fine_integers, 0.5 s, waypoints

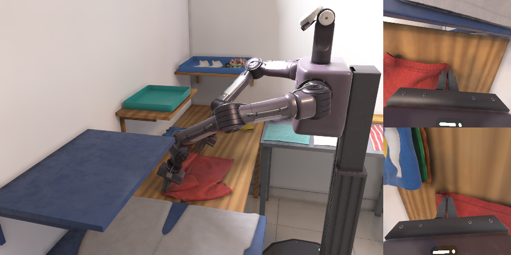R 610 -166 815, 46 0 -89, -89 0 -46, 2. L 663 217 802, 37 0 -93, 93 0 37, 3. Base. Camera 161 1365 1624, 28 -88 -39, -96 -29 -3
61042,-16609,81450,-19505,19542,-4803,244,66280,21717,80205,20176,20098,3799,339,0,0,0

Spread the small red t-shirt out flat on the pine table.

60816,-16609,80794,-19549,19581,-4748,0,66302,21729,80169,20169,20087,3813,203,-21,22,3
